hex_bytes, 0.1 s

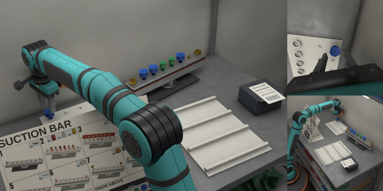R -389 779 1032, -7 100 7, -76 -10 65, 50. Base. Camera 849, -3 59 81, 100 4 0

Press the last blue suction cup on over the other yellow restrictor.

7F580080B8008008008B1800800800
